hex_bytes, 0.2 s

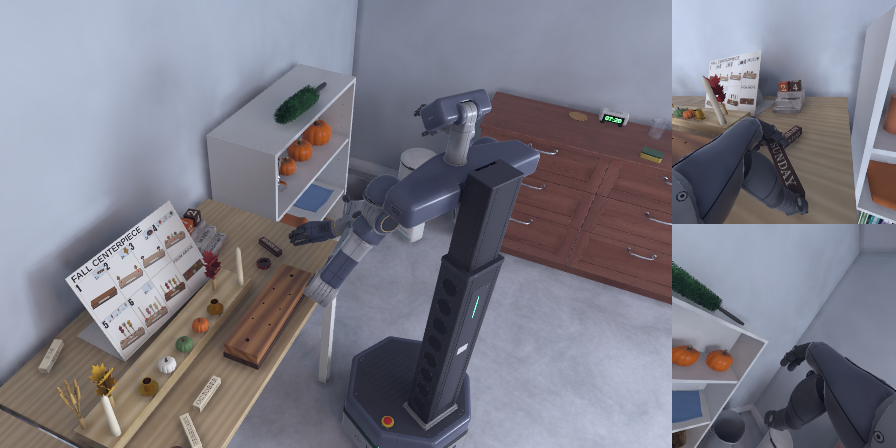R 405 1050 1977, -34 75 57, -31 -66 69, 70, tips 15 4 125, 24 89 125, 6 90 125, -10 40 66, -21 39 60. L -31 1284 1527, -39 81 43, 91 29 28, 88, tips 16 9 123, 21 -84 127, 4 -105 125, -13 -102 121, -28 -95 107. Base. Camera 1355, 4 63 78, 100 -6 0

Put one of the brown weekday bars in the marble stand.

8008008008008008004498008008008008008008008008008008008008008008008695F088B9657DA7353B1800800800800800800800800800800800800800800800800800800
